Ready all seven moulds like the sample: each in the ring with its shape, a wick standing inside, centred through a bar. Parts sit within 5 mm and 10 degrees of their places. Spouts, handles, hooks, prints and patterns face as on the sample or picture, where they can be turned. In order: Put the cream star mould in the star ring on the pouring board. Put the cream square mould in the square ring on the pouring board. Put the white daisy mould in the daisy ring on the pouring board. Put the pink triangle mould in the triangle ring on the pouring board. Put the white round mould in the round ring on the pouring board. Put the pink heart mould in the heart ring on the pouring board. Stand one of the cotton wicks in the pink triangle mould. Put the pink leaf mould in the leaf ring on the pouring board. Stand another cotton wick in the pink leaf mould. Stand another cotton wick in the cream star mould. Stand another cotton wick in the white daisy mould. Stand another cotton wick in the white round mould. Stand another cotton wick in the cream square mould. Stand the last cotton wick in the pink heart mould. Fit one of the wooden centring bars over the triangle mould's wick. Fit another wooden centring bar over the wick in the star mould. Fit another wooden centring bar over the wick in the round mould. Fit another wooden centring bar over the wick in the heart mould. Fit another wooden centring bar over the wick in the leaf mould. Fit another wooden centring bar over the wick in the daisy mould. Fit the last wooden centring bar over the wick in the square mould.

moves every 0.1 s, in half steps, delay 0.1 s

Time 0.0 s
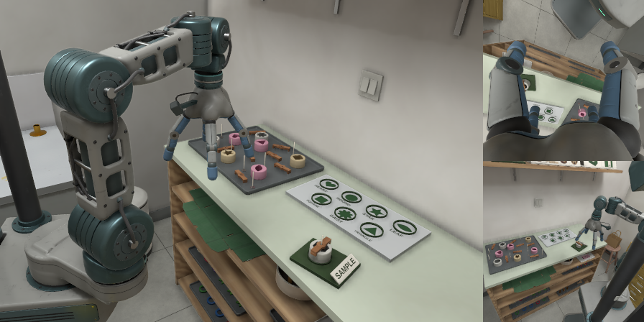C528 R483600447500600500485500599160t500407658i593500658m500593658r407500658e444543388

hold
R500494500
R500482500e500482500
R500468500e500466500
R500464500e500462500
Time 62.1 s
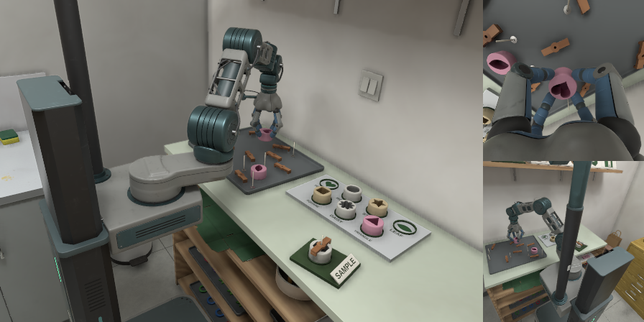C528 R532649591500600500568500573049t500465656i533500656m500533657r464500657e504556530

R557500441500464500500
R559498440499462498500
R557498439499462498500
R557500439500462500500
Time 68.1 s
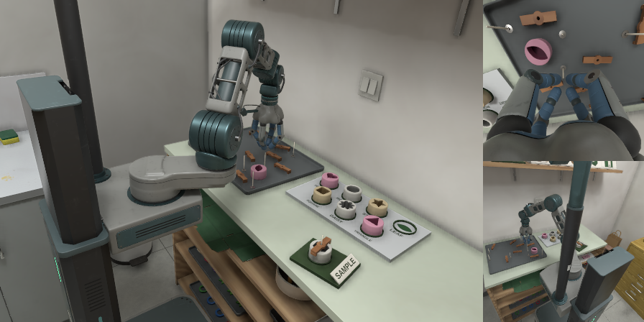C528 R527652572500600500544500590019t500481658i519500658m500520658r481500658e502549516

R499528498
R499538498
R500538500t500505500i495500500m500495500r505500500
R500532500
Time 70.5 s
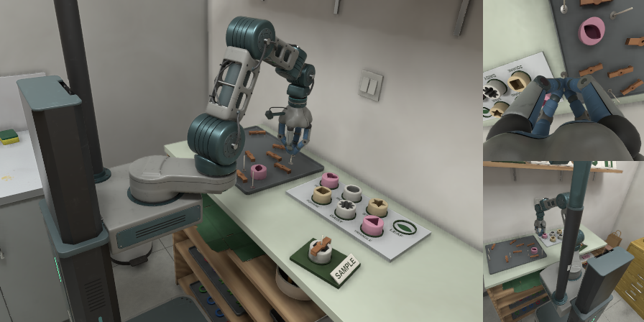C528 R550644541499600501543500590000t500494658i508500658m500510658r492500658e507544494

R569500410e524506455
R567500411e523504460
R567500411498502499500e524506461
R567500411
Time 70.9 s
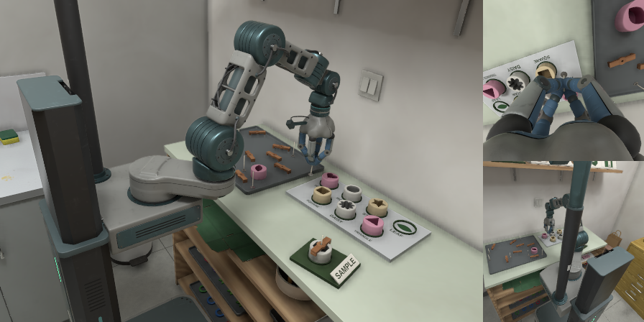C528 R565644522499600500544500590000t500494658i508500658m500510658r492500658e513546485

R568500413
R570500412i485501491m500482489r517501490
R569500410
R567500409i485501491r517501490
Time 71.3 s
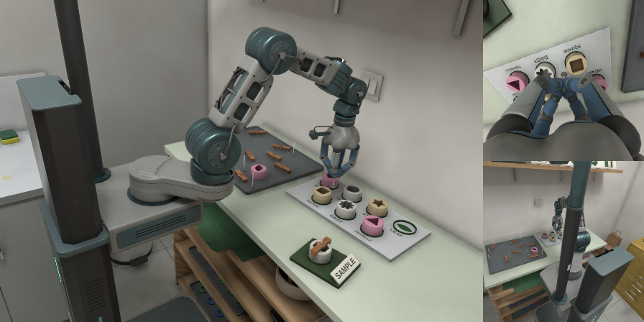C528 R581644501499600500544500590000t500494658i508500658m500510658r492500658e519549478

R567500411i485501491r517501490
R568500413i485501491r517501490
R565504418i485501491r517501490
R557508426i485502491r517502490
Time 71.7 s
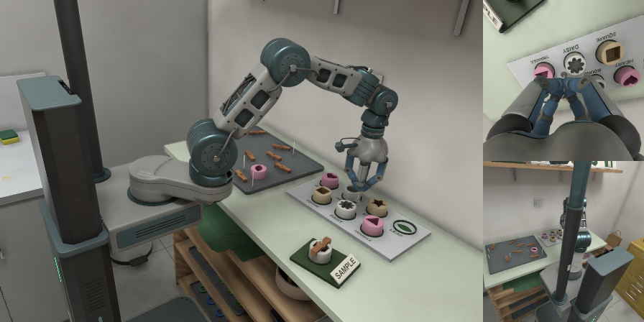C528 R594644485499600500544500590000t500494658i508500658m500510658r492500658e528554471

R540514446i485502491r517502490
R524516468i485502491r517502490
R511512486i485502491r517502490
R505504494t500509495i485502491r517502490
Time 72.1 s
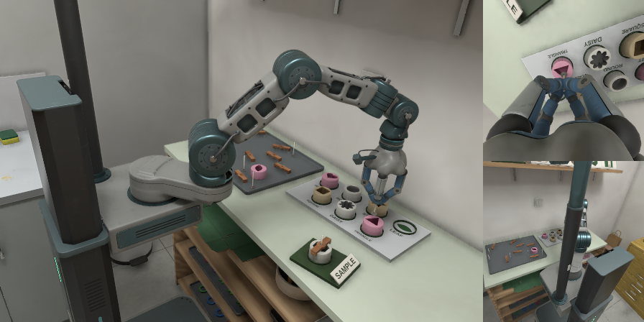C528 R600647477499600500544500590000t500494658i508500658m500510658r492500658e532558468

Ri485502491r517502490
R500500500i485502491r517502490
Ri485502491r517502490
Ri485502491r517502490
R500502500i485502491r517502490
R500516500i485502491r517502490
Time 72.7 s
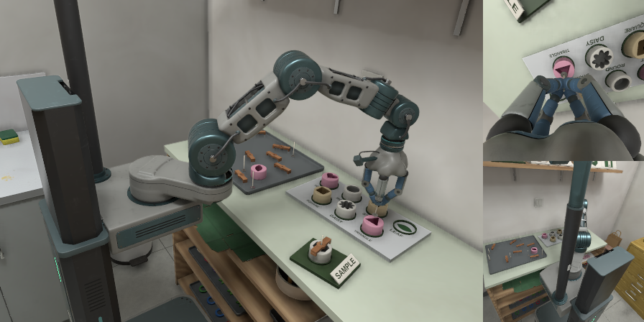C528 R600647477500600500544500590000t500494658i508500658m500510658r492500658e532559468

R500534500i485502491m500481489r517502490
R500544500i485502491r517502490
R500544500i485502491r517502490
R500536500i485502491r517502490
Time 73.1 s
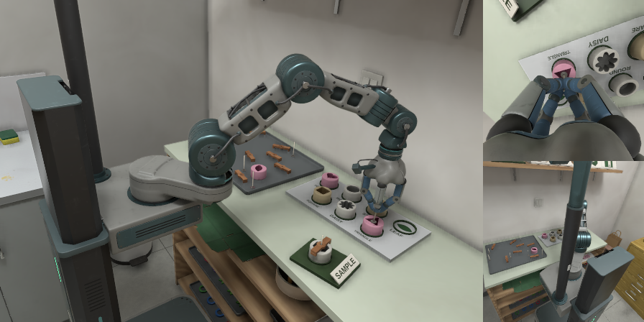C528 R600655476500600500544501590000t500494658i508500658m500510658r492500658e535561468

R500526500t500507496i489502494m500486492r513502493
Rt500502499i496501498m500495498r504501498
Rt500499500i501500500m500501500r499500500
Rt500497500i503500500m500503500r497500500
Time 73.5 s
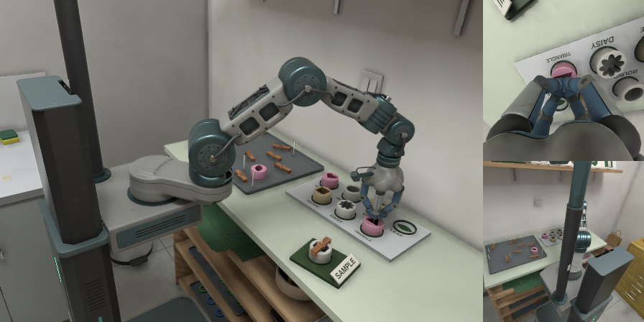C528 R600658476500600500544500590000t500492658i509500658m500511659r490500659e536562468

Rt500495499i505500499m500505499r495500499
Rt500488499i511500499m500510499r490500499
Rt500491499i507500499m500506499r493500499
Rt500495500i504500500m500502500
